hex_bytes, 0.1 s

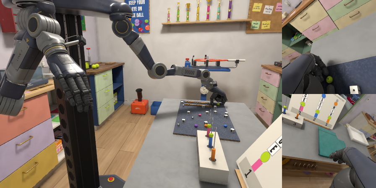R -188 162 501, 0 100 0, 75 0 -66, 96, tips 15 -12 123, 21 106 124, 4 106 125, -13 107 122, -28 104 102. L 491 406 1110, 0 100 0, -99 0 -14, 13, tips 17 -27 106, 18 -66 108, 6 -43 74, -10 -41 66, -21 -39 59. Base. Camera 412, 0 28 96, 100 2 0

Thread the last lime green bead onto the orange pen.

800800800800800800000800800800800800800800800800800800800800800800800800800800800800DDB800800800800800800800800800800800800800800800800800800
